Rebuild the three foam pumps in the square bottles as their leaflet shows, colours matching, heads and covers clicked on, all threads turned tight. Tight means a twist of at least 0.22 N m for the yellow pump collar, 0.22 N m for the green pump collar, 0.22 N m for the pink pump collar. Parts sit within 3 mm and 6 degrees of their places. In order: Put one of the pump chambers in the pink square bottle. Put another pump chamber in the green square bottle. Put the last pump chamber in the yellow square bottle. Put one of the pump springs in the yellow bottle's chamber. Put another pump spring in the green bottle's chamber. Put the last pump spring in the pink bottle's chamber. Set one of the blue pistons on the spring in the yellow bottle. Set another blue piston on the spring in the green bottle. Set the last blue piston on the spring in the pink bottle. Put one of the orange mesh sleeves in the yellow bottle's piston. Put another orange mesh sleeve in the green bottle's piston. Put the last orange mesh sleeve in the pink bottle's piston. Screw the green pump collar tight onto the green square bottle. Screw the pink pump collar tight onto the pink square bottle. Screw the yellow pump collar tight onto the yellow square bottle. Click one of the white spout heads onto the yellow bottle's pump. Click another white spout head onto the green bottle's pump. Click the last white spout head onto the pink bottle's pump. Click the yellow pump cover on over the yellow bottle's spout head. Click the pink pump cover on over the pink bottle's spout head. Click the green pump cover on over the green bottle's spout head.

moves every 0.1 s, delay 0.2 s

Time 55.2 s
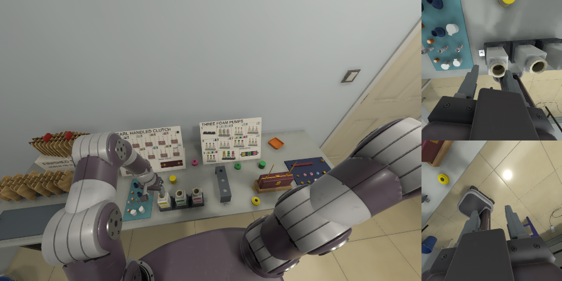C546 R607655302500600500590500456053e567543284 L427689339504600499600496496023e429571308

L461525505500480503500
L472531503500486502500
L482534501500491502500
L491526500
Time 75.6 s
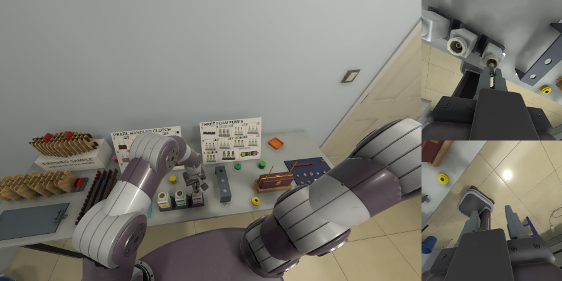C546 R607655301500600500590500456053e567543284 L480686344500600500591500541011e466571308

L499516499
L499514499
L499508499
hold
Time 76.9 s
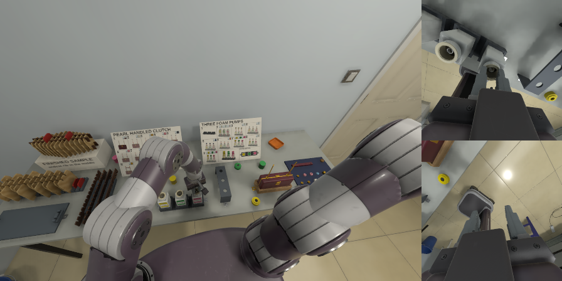C546 R607655301500600500590500456053e567543284 L480694344500600500591500541022e467577311

L497490500
L485482501
L470477501500501500500
L457482502
L448491503500501500500
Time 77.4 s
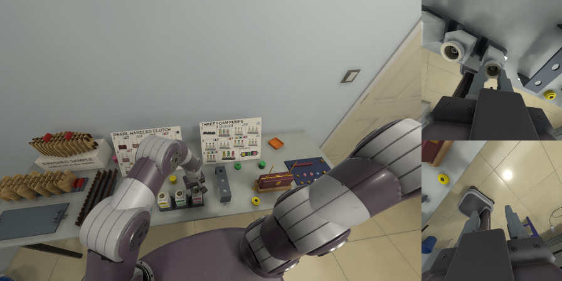C546 R607655301500600500590500456053e567543284 L476689345500600500591500541028e463571309

L445499504500502500500
L445504504
L445507503
L445509503500501501500
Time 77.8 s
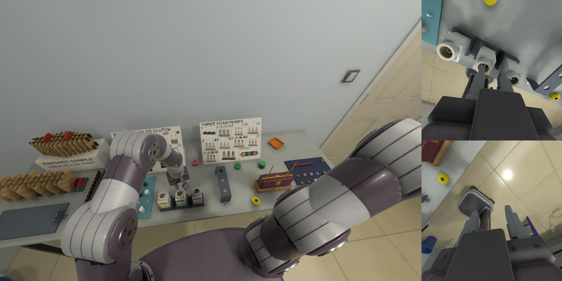C546 R607655301500600500590500456053e567543284 L455686346501600500592499539028e449570310

L445511503500502501500
L445512504500502501500
L447514504500502501500
L447516503
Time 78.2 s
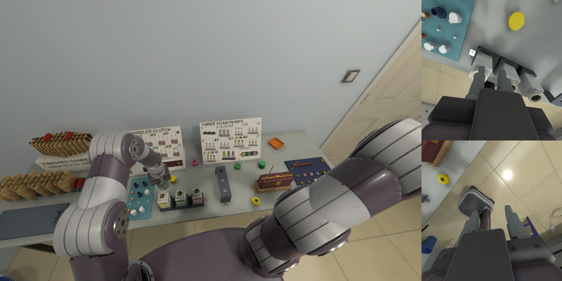C546 R607655301500600500590500456053e567543284 L432690348501600500593499537028e435574312

L447518503500501500500
L448520503501502500500
L449524503
L454527503
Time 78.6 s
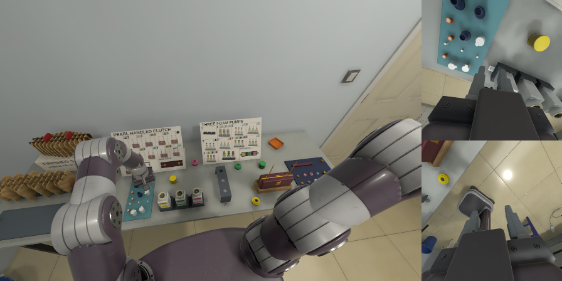C546 R607655301500600500590500456053e567543284 L413696350501600499593499536028e424581313

L466526502500501501500
L480522501
L491513500
L497505499
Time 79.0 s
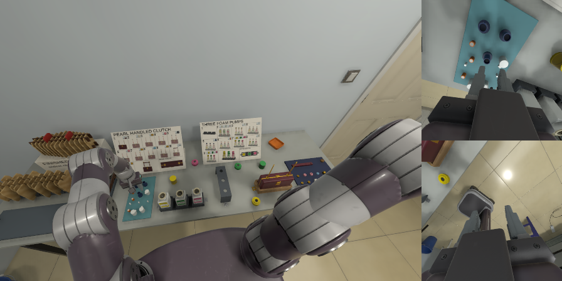C546 R607655301500600500590500456053e568543284 L394708351501600499594499534028e412596314

L500501499501500501500
L500500499
hold
L499501499
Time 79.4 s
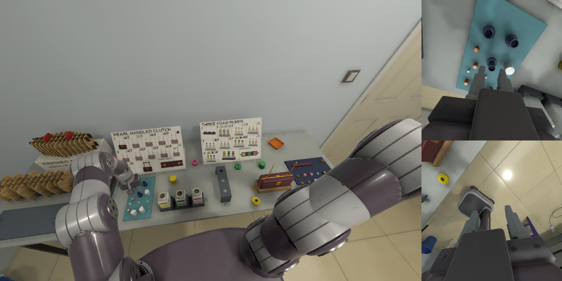C546 R607655301500600500590500456053e567543284 L393710351500600500594500534028e411597314

L500509499
L500518499
L500522500
L500520499
